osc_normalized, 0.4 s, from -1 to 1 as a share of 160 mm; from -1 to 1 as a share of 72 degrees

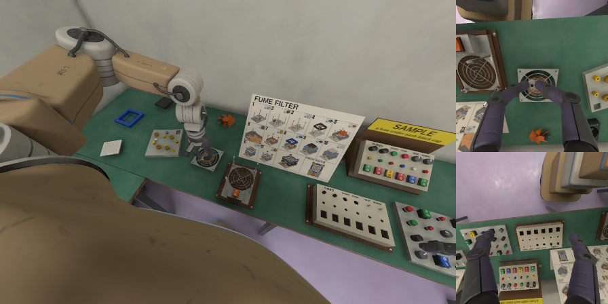R 271 -364 312, 0 0 -100, 0 100 0, 126, tips 0 -74 146, 0 74 147. L 330 287 122, 0 1 -100, -15 99 1, 8, tips 0 13 145, 0 -12 146. Base. Head 28 55. Camera 80 34 645, 50 27 -82, 47 -88 0

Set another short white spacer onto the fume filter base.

[0.000, -0.005, -0.001, 0.000, 0.000, 0.000, -1.00, 0.000, 0.000, 0.000, 0.000, 0.000, 0.000, -0.093, -0.539, 0.082, -0.001, -0.005, 0.099, 1.00, 0.000, 0.000, 0.000, 0.000, 0.000, 0.000, 0.000, 0.000, 0.000, 0.000, 0.000]
